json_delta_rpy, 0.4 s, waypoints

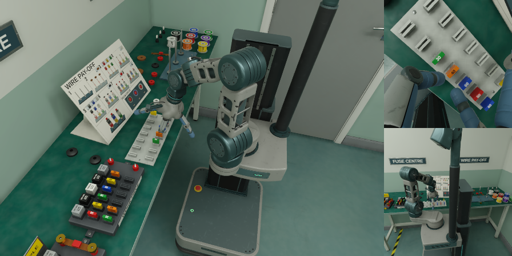R 80 -318 89, 0 -27 -96, -100 0 0, 20, tips 0 -20 157, 124 0 138, 0 19 157, -124 0 138. Base. Camera 839 -46 869, -70 -14 -70, -24 97 5

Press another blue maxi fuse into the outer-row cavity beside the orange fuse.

{"arm": {"position": {"x": -47.8, "y": 5.5, "z": -2.7}, "rotation": {"roll": -0.1, "pitch": 0.1, "yaw": -0.5}, "thumb": {"thumb_x": 0.0, "thumb_y": -0.1, "thumb_z": 0.0}, "index": {"index_x": 0.2, "index_y": 0.0, "index_z": -0.4}, "ring": {"ring_x": -0.1, "ring_y": 0.0, "ring_z": -0.1}}}
